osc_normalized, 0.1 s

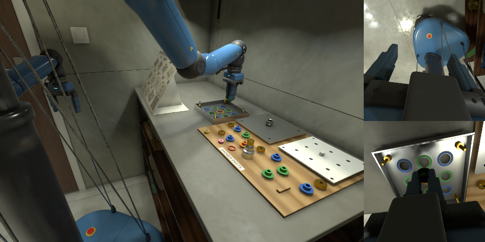R 585 -439 83, 0 0 -100, -75 -66 0, 17. L 242 260 46, 0 0 -100, 25 -97 0, 94. Base. Camera -293 -485 377, 84 29 -46, 33 -94 1

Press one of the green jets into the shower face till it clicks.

[0.000, -0.001, -0.024, 0.000, 0.000, 0.000, 1.00, 0.000, 0.000, 0.000, 0.000, 0.000, 0.000, -1.00, 0.000, 0.000, 0.000]
